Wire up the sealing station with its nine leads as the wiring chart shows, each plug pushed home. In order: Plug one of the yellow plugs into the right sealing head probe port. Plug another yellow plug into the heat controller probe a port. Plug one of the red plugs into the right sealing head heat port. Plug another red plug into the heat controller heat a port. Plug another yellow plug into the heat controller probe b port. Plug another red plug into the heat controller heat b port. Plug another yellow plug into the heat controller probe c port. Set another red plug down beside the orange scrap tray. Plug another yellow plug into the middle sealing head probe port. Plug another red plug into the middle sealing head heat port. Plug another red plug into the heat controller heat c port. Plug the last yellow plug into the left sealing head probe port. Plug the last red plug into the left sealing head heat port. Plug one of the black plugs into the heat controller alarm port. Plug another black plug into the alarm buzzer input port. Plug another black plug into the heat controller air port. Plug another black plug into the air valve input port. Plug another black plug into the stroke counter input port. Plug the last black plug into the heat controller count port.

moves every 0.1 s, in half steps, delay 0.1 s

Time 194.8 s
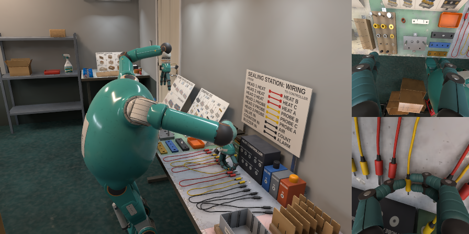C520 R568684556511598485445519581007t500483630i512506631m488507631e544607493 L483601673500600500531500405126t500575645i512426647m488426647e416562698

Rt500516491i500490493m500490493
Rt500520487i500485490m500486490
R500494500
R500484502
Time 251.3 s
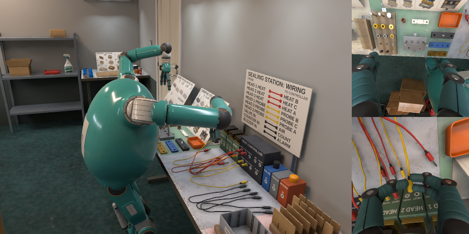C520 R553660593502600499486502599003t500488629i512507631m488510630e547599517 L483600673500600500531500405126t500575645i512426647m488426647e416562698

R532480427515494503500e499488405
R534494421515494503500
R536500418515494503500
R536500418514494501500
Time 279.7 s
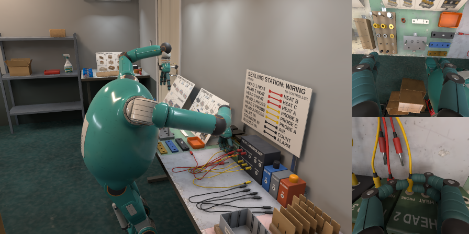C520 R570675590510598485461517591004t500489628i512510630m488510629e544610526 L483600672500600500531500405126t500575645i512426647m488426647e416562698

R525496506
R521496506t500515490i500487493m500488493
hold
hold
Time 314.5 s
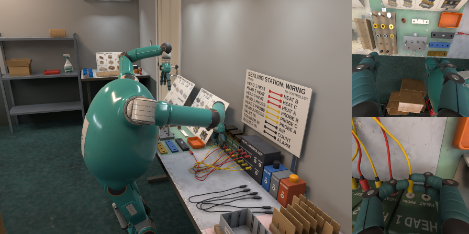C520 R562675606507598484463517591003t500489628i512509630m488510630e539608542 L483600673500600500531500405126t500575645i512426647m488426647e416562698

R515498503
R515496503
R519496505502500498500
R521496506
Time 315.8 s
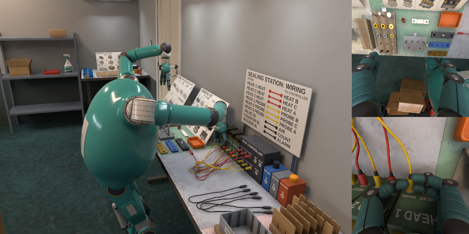C520 R565674607507599484463517591003t500489629i512509631m488510630e539608544 L483600672500600500531500405126t500575645i512426647m488426647e416562698

Rt500506495i500495496m500495497
R502500502t500496500i500505499m500504500
Rt500493501i500508500m500507501
Rt500492501i500509500m500508500
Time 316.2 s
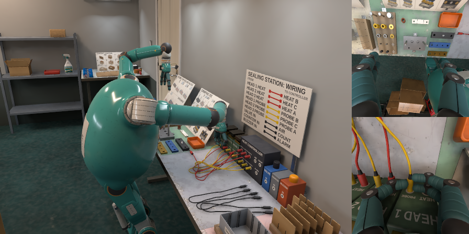C520 R565674607507599485462517591008t500487629i512511630m488512630e539608544 L483600673500600500531500405126t500575645i512426647m488426647e416562698

Ri500506501
Rt500498500i500502500m500502500
hold
R498496498m500501500
R498488498
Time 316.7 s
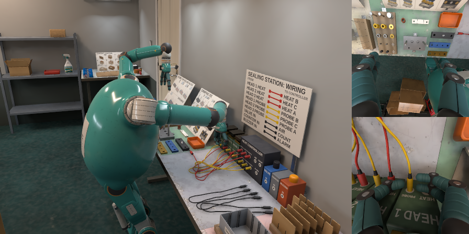C520 R565674607507599484462517591020t500481629i512518630m488518630e539608544 L483601673500600500531500405126t500575645i512426647m488426647e416562698

R487476496
R470468491e514484477
R452474484e515488469
R442486480e512500467
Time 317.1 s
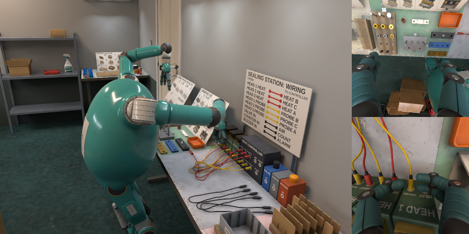C520 R562670606507599485462517591021t500481629i512518630m488519630e540606541 L483601673500600500531500405126t500575645i512426647m488426647e416562698

R444496482498498502500
R457500485498492502500
R470500491500484502500
R475500494502474502500
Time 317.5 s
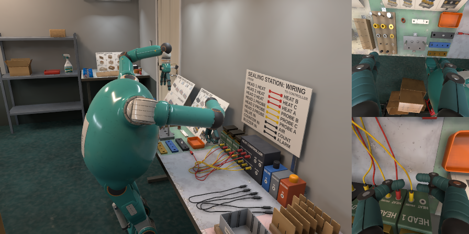C520 R551668602507599485460517590021t500481629i512518630m488519630e542606535 L483601673500600500531500405126t500575645i512426647m488426647e416562698

R479500494502468502500
R481500493503466504500
R479500496503466504500
R479500496503466504500
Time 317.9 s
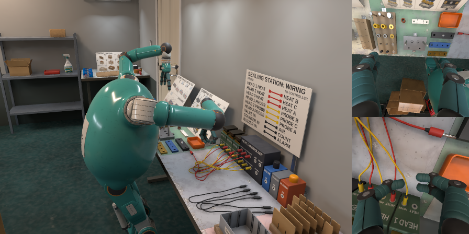C520 R546668601509599488441515580021t500481629i512518630m488519630e543607531 L483600673500600500531500405126t500575645i512426647m488426647e416562698

R479500496503466504500
R479500496503466504500
R479500496503466504500
R479500496503466504500
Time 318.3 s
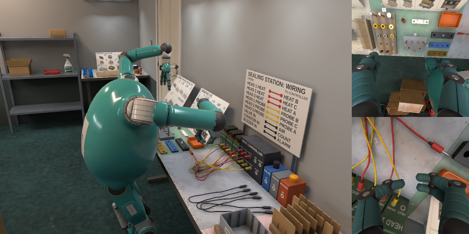C520 R541668600510599493423512562021t500481629i512518630m488519630e544607528 L483600673500600500531500405126t500575645i512426647m488426647e416562698

R479500498501466504500
R479500498501466504500
R479500498501466504500
R479502498501466504500e505492493
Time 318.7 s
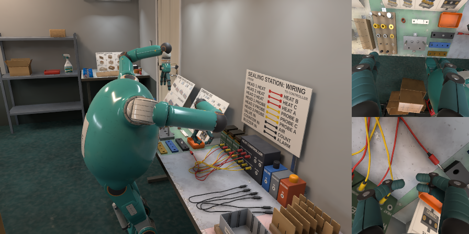C520 R537668599509600496409510541021t500481629i512518630m488519630e545607526 L483600673500600500531500405126t500575645i512426647m488426647e416562698

R479500498501468504500
R479500498501468504500
R479500498501466504500
R479500498501466506500
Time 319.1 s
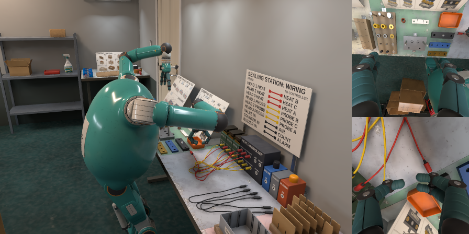C520 R532668599507600499402507517021t500481629i512518630m488519630e545606525 L483600673500600500531500405126t500575645i512426647m488426647e416562698

R479500498501466506500
R479500498501466504500
R479500498499466504500
R479500498499466504500
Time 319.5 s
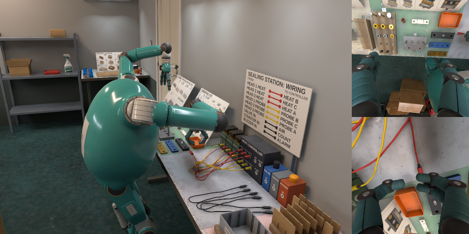C520 R527668598504600501400504492021t500481629i512518630m488519630e546606524 L483600673500600500531500405126t500575645i512426647m488426647e416562698

R479500498499468504500
R483500497499472504500
R488500500500480502500
hold
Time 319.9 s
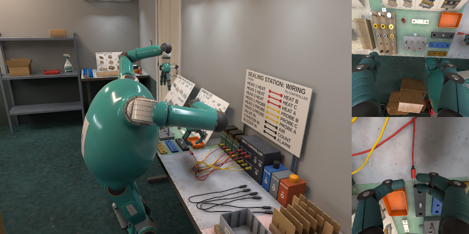C520 R523668597501600500405501468021t500481629i512518630m488519630e546606525 L483600673500600500531500405126t500575645i512426647m488426647e416562698

R498500500500498500500
hold
hold
R498508500
R494518503500502500500
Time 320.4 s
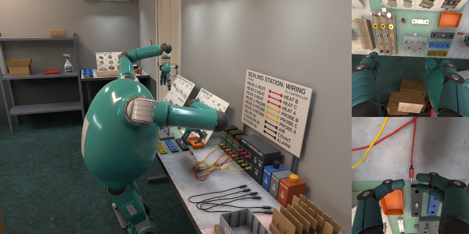C520 R522668598501600500407501464021t500481629i512518630m488519630e545606525 L483600673500600500531500405126t500575645i512426647m488426647e416562698

R494536501500506500500
R496550501500506500500
R500558500500506500500
R500556500
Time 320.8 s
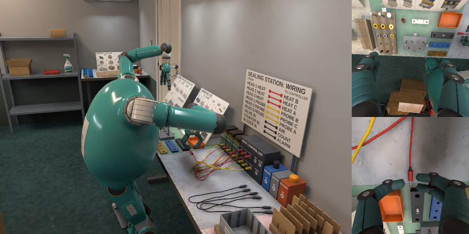C520 R521675598501600500406501467021t500481629i512518630m488519630e544610525 L483601673500600500531500405126t500575645i512426647m488426647e416562698

R500542498500502500500
R500526500
R500512500
hold
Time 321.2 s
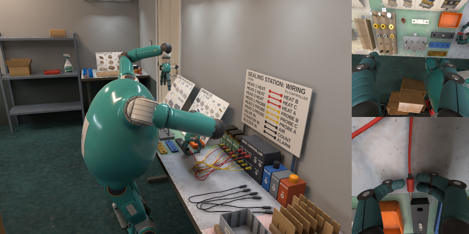C520 R521684598501600500405501469021t500481629i512518630m488519630e543615525 L483600673500600500531500405126t500575645i512426647m488426647e416562698

Rm500500501
Rt500499501i500501501
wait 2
R502504498t500504501i500497501m500497501
Ri500496501m500496501
Rt500504500i500495500m500495500
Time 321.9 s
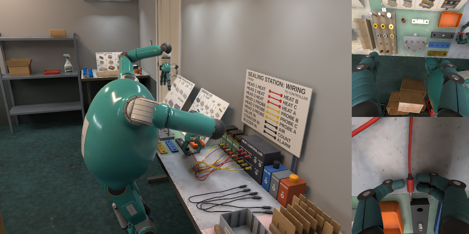C520 R521684598501600501405501469018t500482629i512517631m488518630e543615525 L483601673500600500531500405126t500575645i512426647m488426647e416562698

Rt500504500i500495500m500495500
Ri500495500m500495500
Rt500498500i500498500m500496500
Rt500501498i500498499m500498499
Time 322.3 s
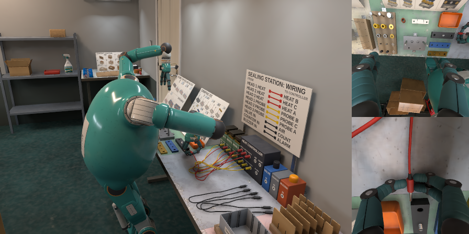C520 R521684598501600501405501469011t500485630i512513631m488513630e543615525 L483600673500600500531500405126t500575645i512426647m488426647e416562698

Rt500509494i500493496m500494496
R502504498t500515490i500489493m500489493
Rt500515491i500488493m500488494
Rt500515491i500487493m500487494
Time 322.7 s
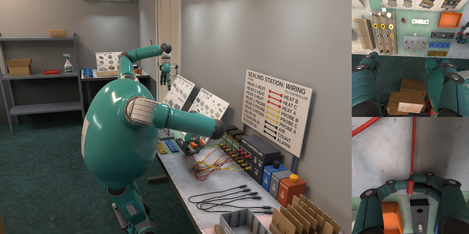C520 R521684598501600500405501469007t500488627i512511629m488511628e543615525 L483600673500600500531500405126t500575645i512426647m488426647e416562698

R502492500t500513493i500488494m500489495
R502480500i500487494m500488494
R500464502
R498454500500502500500t500510495i500490496m500490496
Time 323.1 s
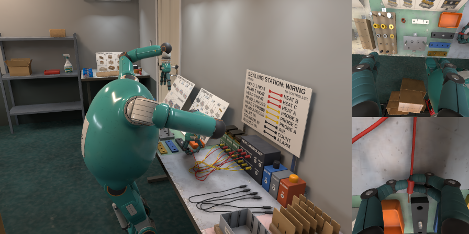C520 R522682598501600500405501469006t500488627i512511630m488511629e543614525 L483600673500600500531500405126t500575645i512426647m488426647e416562698

R500456500502506500500i500490495
R502464500502512500500
R502472502502522498500t500511494i500489495m500490495
R505474505501530496500
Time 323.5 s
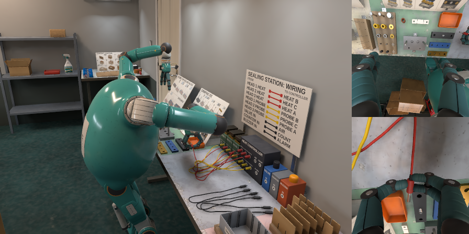C520 R522673598501600501403502476007t500487628i512511630m488511630e545610524 L483600673500600500531500405126t500575645i512426647m488426647e416562698

R509478506499534496500
R514482508499534496500
R520488509501534494500
R522492510501534494500
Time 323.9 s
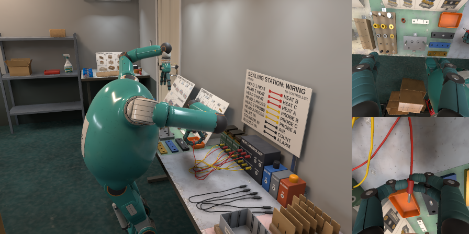C520 R524669599505600501400505500006t500487628i512511631m488511630e545608525 L483600673500600500531500405126t500575645i512426647m488426647e416562698

R522496510501536496500
R522498510501536496500
R522500510499534494500
R523500512499534494500
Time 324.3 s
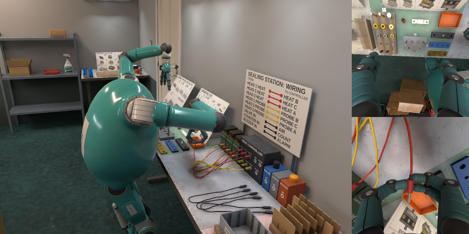C520 R529668601508600500404508526006t500487628i512511631m488511630e545608527 L483600673500600500531500405126t500575645i512426647m488426647e416562698

R524500512499534494500
R524500510499534494500
R523500512499534496500
R523500512499534496500
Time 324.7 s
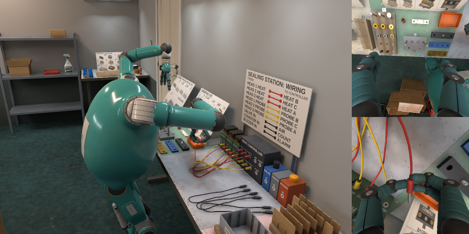C520 R534668604512599497414512550006t500487628i512511631m488511630e544608530 L483600673500600500531500405126t500575645i512426647m488426647e416562698

R522500510497536494500
R522500510497534494500
R523500512499534496500
R524500512497534496500
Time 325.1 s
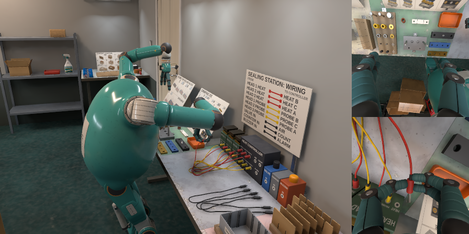C520 R539668606513599492430515570006t500487628i512511631m488511630e542608535 L483600673500600500531500405126t500575645i512426647m488426647e416562698

R524500512497534496500e492492524
R524500512497534496500
R524500510497534496500
R524502508497534496500
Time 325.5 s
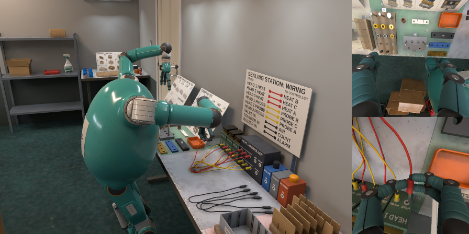C520 R544668608512598486450518585006t500487628i512511631m488511630e541607540 L483600673500600500531500405126t500575645i512426647m488426647e416562698

R524504510497528496500
R524512508498520498500
R522524508498512498500
R521532506
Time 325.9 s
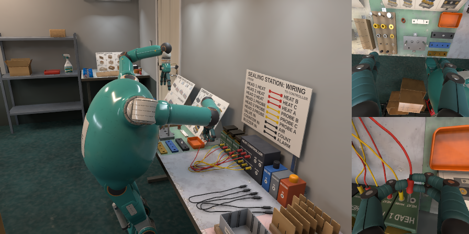C520 R550670610510598482468520592006t500487628i512511631m488511630e539607544 L483600673500600500531500405126t500575645i512426647m488426647e416562698

R519524507
R517508505
R511500502t500513493i500488493m500489494
R504500501502500500500t500512494i500489494
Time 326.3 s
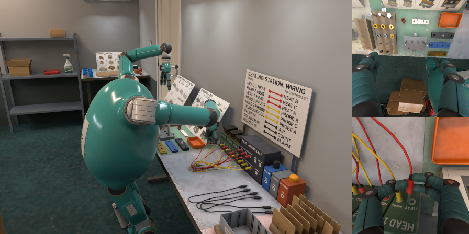C520 R553674611511598482468521592006t500487628i512511631m488511630e537609547 L483600673500600500531500405126t500575645i512426647m488426647e416562698

Rt500513493i500488493m500488494
Rt500515491i500486492m500487493
Rt500517489i500485490m500485491
Ri500485491
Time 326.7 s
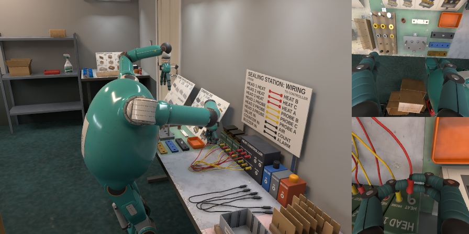C520 R553674611511598483468520593006t500488628i512511631m488511630e537609546 L483600673500600500531500405126t500575645i512426647m488426647e416562698

hold
hold
hold
hold
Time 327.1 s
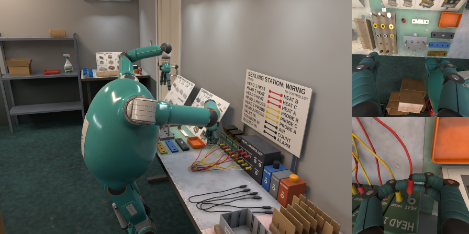C520 R553674611511598483468520593006t500488628i512511631m488511630e537609546 L483600673500600500531500405126t500575645i512426647m488426647e416562698

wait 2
R502502502499496504500
R504506501497490509500
R504508501496488509500
R505510503494488509500
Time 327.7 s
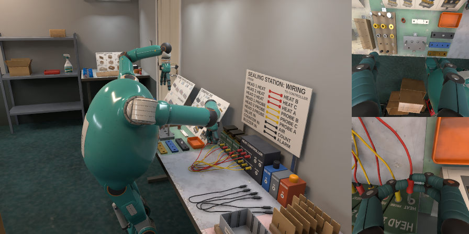C520 R554674611509598483464520591006t500488628i512511631m488511630e537609547 L483600672500600500531500405126t500575645i512426647m488426647e416562698

R507506505495492505500
R509504504
R511502506
R509500504t500515490m500486492
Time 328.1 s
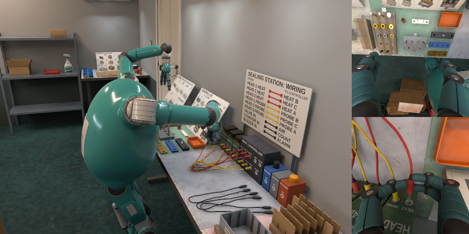C520 R555675612507598481457520588006t500488628i512511631m488511630e536609549 L483601673500600500531500405126t500575645i512426647m488426647e416562698

R509498504t500512493i500489494m500489494
R509498503
R511498502
R511500502
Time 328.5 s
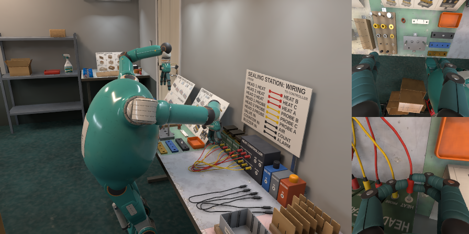C520 R557675613507598480458521588006t500488628i512511631m488511631e535608551 L483600673500600500531500405126t500575645i512426647m488426647e416562698

R511500504
R513500504t500514492i500487493m500487493
R515498503t500515491i500486492m500486492
R517500505t500517489i500484491m500485491
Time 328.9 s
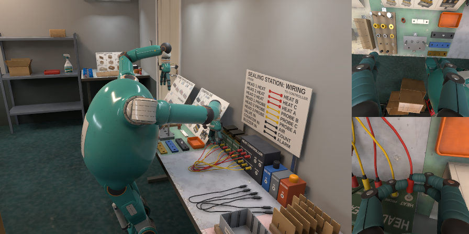C520 R558675613507598480458521588006t500488629i512511631m488511631e534608553 L483600672500600500531500405126t500575645i512426647m488426647e416562698

R515500503
R517500503
R521500504
R523498506
